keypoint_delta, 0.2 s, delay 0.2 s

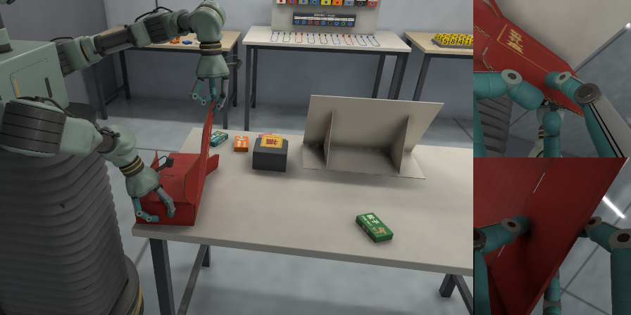R -200 644 799, 41 91 1, 0 0 -100, 42, tips 0 -34 147, 23 15 146, -22 13 146. L -58 397 961, 6 99 -14, 92 -11 -38, 9, tips 0 0 147, 16 -9 108, -17 -10 109. Base. Camera 1469, 1 50 86, 100 -1 0

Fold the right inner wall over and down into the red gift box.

R500500500500500496500500505t500502500i499498500m500500500 L457501502504500497496501501t500500500i500500501m500500500 B500500500
